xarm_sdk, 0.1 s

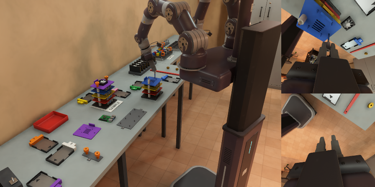R 391 -294 1067, 0 0 -100, 87 -50 0, 21. L 472 31 1025, -21 -27 -94, 78 -63 0, 13. Base. Camera -554 1022 1604, 67 -57 -47, -66 -75 -4
right.set_servo_cartesian([390.9, -293.8, 1067.1, 180.0, -0.1, 60.2])
right.set_gripper_position(188)
left.set_servo_cartesian([472.4, 31.4, 1025.3, 179.9, 20.1, 51.2])
left.set_gripper_position(121)
base.move(0.0, 0.0, 0.0)

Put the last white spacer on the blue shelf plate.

right.set_servo_cartesian([391.2, -293.8, 1067.0, 180.0, -0.1, 60.2])
left.set_servo_cartesian([471.6, 31.1, 1021.4, 179.9, 20.1, 51.2])
left.set_gripper_position(0)
